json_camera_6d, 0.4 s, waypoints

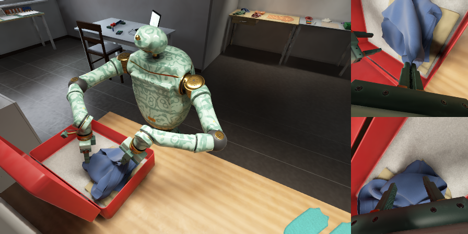R -443 194 943, -16 84 53, -38 -54 75, 61. L -235 200 856, -58 59 56, 72 70 0, 3. Base. Camera 895, 3 -76 -65
{"right": {"position": [-0.443, 0.194, 0.943], "rotation": [-0.913, 0.079, -0.400, -0.376, -0.544, 0.750], "gripper": 0.061}, "left": {"position": [-0.235, 0.200, 0.856], "rotation": [0.392, -0.398, 0.829, 0.715, 0.699, -0.003], "gripper": 0.003}, "base": [0.000, 0.000, 0.000]}

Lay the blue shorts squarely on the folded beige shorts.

{"right": {"position": [-0.436, 0.217, 0.965], "rotation": [-0.969, -0.057, -0.239, -0.150, -0.634, 0.759], "gripper": 0.051}, "left": {"position": [-0.235, 0.200, 0.856], "rotation": [0.392, -0.399, 0.829, 0.714, 0.700, -0.001], "gripper": 0.001}, "base": [0.000, 0.000, 0.000]}
